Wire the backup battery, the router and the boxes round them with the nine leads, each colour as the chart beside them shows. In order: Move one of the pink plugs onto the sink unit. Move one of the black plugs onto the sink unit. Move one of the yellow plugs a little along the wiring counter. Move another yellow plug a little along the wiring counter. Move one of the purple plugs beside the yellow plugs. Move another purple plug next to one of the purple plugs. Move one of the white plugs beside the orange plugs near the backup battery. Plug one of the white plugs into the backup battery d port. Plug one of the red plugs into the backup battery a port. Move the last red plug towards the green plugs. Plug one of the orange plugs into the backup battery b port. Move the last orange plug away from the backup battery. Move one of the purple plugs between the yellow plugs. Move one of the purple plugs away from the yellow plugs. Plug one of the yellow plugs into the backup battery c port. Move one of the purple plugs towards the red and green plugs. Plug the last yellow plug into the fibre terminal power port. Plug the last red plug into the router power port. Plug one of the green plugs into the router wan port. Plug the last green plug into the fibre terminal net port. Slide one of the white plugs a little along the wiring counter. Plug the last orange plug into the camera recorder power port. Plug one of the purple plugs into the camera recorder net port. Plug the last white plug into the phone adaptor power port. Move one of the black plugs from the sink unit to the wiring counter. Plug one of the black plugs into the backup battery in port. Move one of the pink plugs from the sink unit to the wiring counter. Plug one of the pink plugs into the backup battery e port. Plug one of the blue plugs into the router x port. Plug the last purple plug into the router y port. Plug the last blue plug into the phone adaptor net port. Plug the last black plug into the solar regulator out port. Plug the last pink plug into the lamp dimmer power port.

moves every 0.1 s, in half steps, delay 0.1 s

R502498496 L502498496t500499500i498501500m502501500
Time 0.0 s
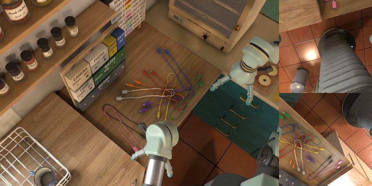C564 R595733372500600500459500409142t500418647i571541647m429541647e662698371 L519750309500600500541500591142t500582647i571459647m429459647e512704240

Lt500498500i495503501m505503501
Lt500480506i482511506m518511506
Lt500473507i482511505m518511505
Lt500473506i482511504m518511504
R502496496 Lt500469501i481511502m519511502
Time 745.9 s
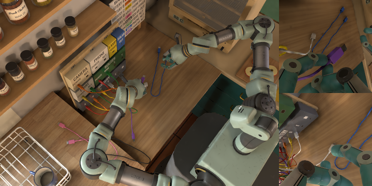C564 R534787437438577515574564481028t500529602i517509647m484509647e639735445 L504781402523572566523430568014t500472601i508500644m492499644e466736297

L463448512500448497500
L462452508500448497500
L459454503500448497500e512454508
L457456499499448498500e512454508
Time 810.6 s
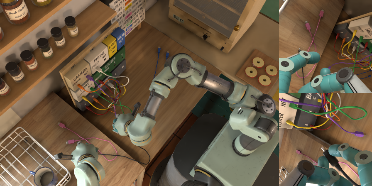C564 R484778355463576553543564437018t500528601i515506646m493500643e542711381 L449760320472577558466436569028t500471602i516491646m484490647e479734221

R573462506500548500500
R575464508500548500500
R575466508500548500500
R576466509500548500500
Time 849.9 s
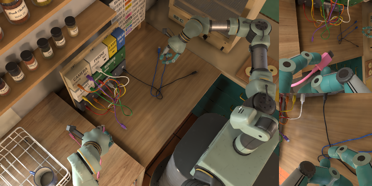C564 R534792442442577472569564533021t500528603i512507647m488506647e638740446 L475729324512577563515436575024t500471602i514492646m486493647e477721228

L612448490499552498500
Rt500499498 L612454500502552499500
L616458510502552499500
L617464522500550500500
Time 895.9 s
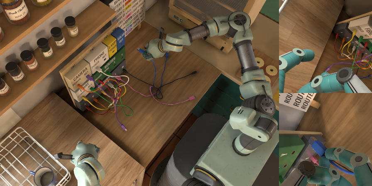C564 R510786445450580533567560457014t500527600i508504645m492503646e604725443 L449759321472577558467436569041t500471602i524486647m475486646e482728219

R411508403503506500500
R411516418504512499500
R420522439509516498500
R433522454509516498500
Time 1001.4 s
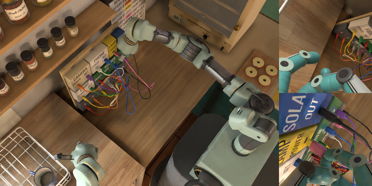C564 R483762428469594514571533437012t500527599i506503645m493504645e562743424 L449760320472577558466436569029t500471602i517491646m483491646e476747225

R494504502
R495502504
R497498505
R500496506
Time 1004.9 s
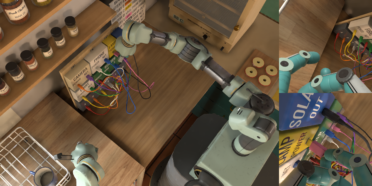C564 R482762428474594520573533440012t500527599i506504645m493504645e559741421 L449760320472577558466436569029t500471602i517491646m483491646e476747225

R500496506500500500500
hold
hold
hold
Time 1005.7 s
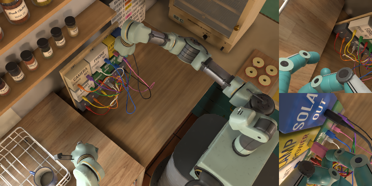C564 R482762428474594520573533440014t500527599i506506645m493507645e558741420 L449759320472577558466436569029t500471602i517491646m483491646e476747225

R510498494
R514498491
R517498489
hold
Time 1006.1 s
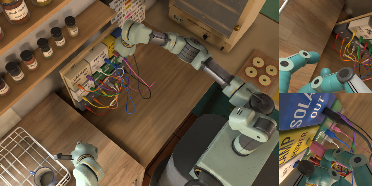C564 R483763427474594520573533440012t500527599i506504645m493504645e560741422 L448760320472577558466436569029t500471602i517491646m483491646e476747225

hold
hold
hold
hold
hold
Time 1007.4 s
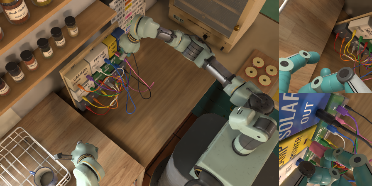C564 R484762428463593507568532434012t500527599i506503645m493504645e565746426 L449760320472577558466436569029t500471602i517491646m483491646e476747225

hold
hold
R500498500500500497500
R497500500502500496500
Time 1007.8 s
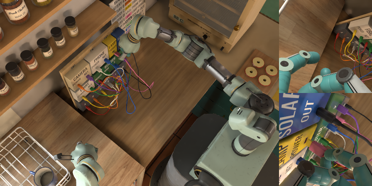C564 R484762428463593507568532434012t500527599i506503645m493504645e565746426 L449760320472577558466436569029t500471602i517491646m483491646e476747225

R494502500
R493502501500500497500
R495500504
R497498505
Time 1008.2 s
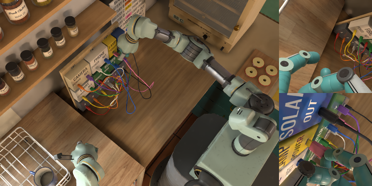C564 R482763428465594507569530434013t500527599i506504645m493505645e563745425 L449760320472577558466436569029t500471602i517491646m483491646e476747225

R500496506
hold
hold
hold
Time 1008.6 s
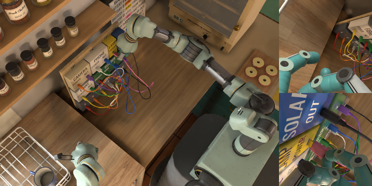C564 R482763428465594507569530434014t500527599i506506645m493507645e562745424 L449759320472577558466436569029t500471602i517491646m483491646e476747225

hold
hold
R507498499
R512498495
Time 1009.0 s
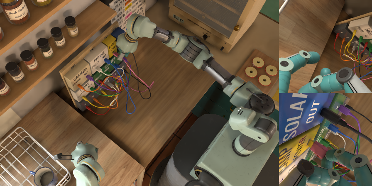C564 R482763428465594507569530434014t500527599i506506645m493507645e562745424 L449759320472577558466436569029t500471602i517491646m483491646e476747225

R515498493
R518498490
hold
hold
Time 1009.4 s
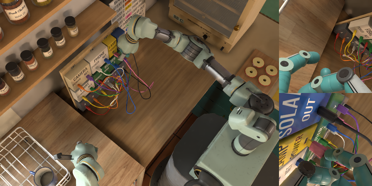C564 R483763427465593507569531434012t500527599i506503645m493504645e564745426 L449760320472577558466436569029t500471602i517491646m483491646e476747225

hold
R504498499
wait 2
R503496500504500499500
R500496503506500498500
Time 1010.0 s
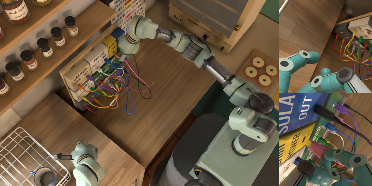C564 R484763427465594507568530434012t500527599i506503645m493504645e564745426 L449760320472577558466436569029t500471602i517491646m483491646e476747225

R497494503509502495500
R498496504509502495500
R500496503
hold
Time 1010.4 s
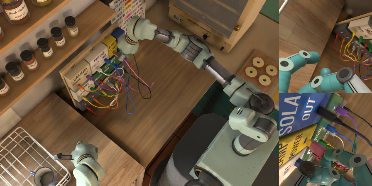C564 R483763428468594512569532435012t500527599i506503645m493504645e562744424 L449760320472577558466436569029t500471602i517491646m483491646e476747225

hold
hold
R503496500
R500496500
R498496501
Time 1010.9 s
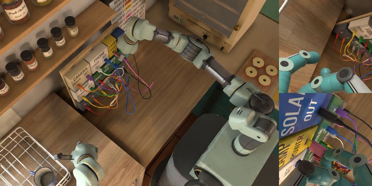C564 R483763428468594512569532435012t500527599i506503645m493504645e562744424 L449760320472577558466436569029t500471602i517491646m483491646e476747225

R500498503
R500498503
R501498504
hold
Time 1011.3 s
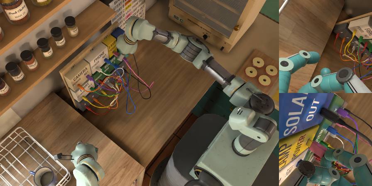C564 R482762428468594512569532435013t500527599i506504645m493505645e561743423 L449759320472577558466436569029t500471602i517491646m483491646e476747225

R501498504
hold
hold
hold
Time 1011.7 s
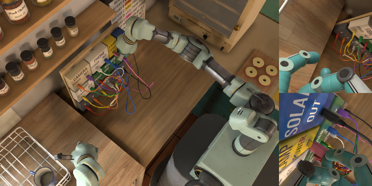C564 R482763428468594512569532435014t500527599i506506645m493506645e561743423 L449759320472577558466436569029t500471602i517491646m483491646e476747225

hold
hold
R504496502
hold
hold
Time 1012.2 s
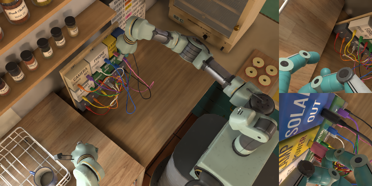C564 R482762428468594512569532435014t500527599i506506645m493506645e561743423 L449760320472577558466436569029t500471602i517491646m483491646e476747225

R505496503
hold
R507496505
hold
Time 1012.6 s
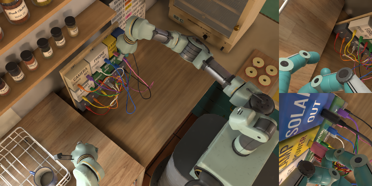C564 R482762429468594512569532435014t500527599i506505645m493506645e562743423 L449760320472577558466436569029t500471602i517491646m483491646e476747225

hold
hold
hold
hold
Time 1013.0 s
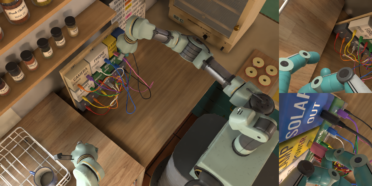C564 R482762429468594512569532435014t500527599i506505645m493506645e562743424 L449760320472577558466436569029t500471602i517491646m483491646e476747225

hold
R504496502
R505496503
Re492508494
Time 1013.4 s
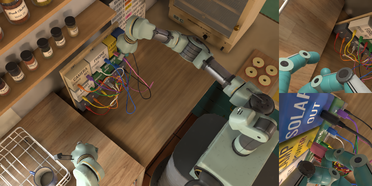C564 R482762429468594512569532435013t500527599i506505645m493506645e562743424 L449760320472577558466436569029t500471602i517491646m483491646e476747225

hold
hold
hold
hold
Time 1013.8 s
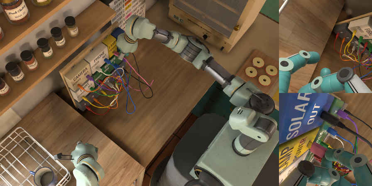C564 R483762429468594512569532435013t500527599i506505645m493506645e561744423 L449759320472577558466436569029t500471602i517491646m483491646e476747225

hold
R504498499
R506500498
hold
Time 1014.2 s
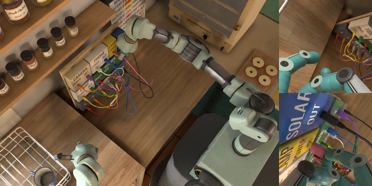C564 R483762429468594512569532435013t500527599i506505645m493506645e561744423 L449760320472577558466436569029t500471602i517491646m483491646e476747225

R507502496
hold
hold
hold
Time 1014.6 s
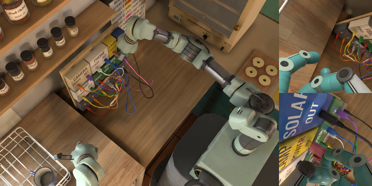C564 R483763429468594512569532435012t500527599i506503645m493505645e562745424 L449760320472577558466436569029t500471602i517491646m483491646e476747225

hold
R504496499
hold
R504494499
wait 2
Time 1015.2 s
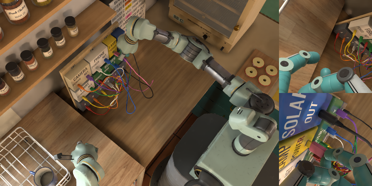C564 R483762429468594512569532435012t500527599i506503645m493504645e562744424 L449760320472577558466436569029t500471602i517491646m483491646e476747225

hold
hold
R503496500
R501496502
R500496503
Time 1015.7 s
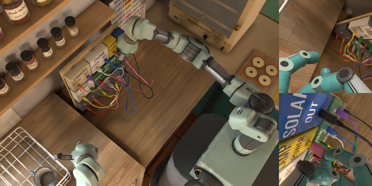C564 R483762429468594512569532435012t500527599i506503645m493505645e562744424 L449760320472577558466436569029t500471602i517491646m483491646e476747225

R501496504
R501496504
hold
hold
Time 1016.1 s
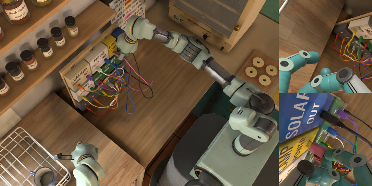C564 R483762429468594512569532435013t500527599i506504645m493506645e561744423 L449759320472577558466436569029t500471602i517491646m483491646e476747225

hold
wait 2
R500498500
R499498498
hold
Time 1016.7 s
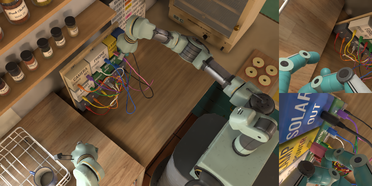C564 R482762429468594512569532435013t500527599i506505645m493506645e561744423 L449759320472577558466436569029t500471602i517491646m483491646e476747225

R499498498
hold
R498496501
hold
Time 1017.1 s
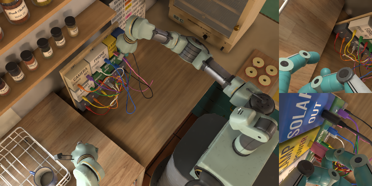C564 R482762429468594512569532435014t500527599i506505645m493506645e561744423 L449759320472577558466436569029t500471602i517491646m483491646e476747225

hold
hold
R501498502
hold
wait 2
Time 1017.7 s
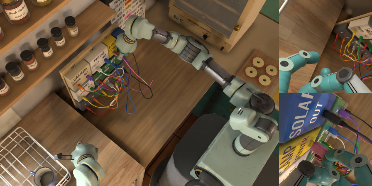C564 R482762429468594512569532435014t500527599i506506645m493507645e560744422 L449759320472577558466436569029t500471602i517491646m483491646e476747225

R498496501
R500496503
hold
R501498504
R500500506
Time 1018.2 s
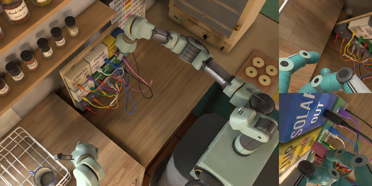C564 R481762429468594512569532435015t500527599i506507646m493507646e560743422 L449759320472577558466436569029t500471602i517491646m483491646e476747225

hold
R498498504
hold
hold
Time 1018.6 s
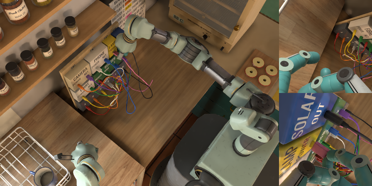C564 R481762429468594512569532435016t500527599i506508646m493508646e560743422 L449759320472577558466436569029t500471602i517491646m483491646e476747225

Rt500501501
hold
Rt500501502
Rt500500502
R498498504501500502500
R497498505503500503500t500500499
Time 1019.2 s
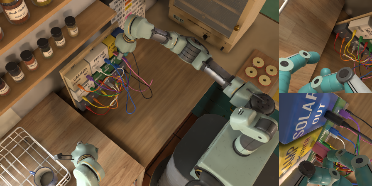C564 R481761429468594512569532435017t500528602i506508646m493509646e560743422 L449759320472577558466436569029t500471602i517491646m483491646e476747225

R495496507
R495496509504500505500
R492496512
R492498512504500505500
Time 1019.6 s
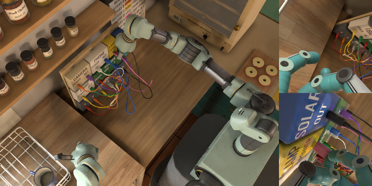C564 R481761430467594513569533435019t500528600i506510646m493511646e559743421 L449759320472577558466436569029t500471602i517491646m483491646e476747225

R492498509
hold
R495500509
hold
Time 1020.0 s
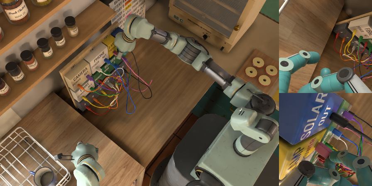C564 R480761430466593514569534436022t500528600i506513646m493513646e559743421 L449759320472577558466436569029t500471602i517491646m483491646e476747225

hold
Rm508492495
Rt500499499
hold
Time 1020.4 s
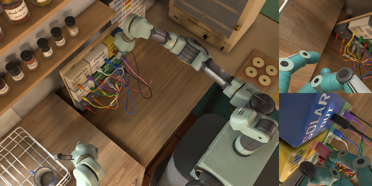C564 R479761431466593514569534436021t500528600i506512646m493512646e559743421 L449759320472577558466436569029t500471602i517491646m483491646e476747225

R500500503i491490494
R504500499i492492495
R512502495t500501501
R516504491
R518504490
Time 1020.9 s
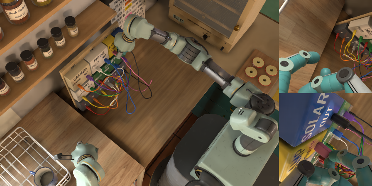C564 R480761430466593514568535436018t500528600i506510646m493510646e560744422 L449760320472577558466436569029t500471602i517491646m483491646e476747225

Rt500500502
R512500493m508498496
Rt500500499i493498496m508500496
R507496496m508502497
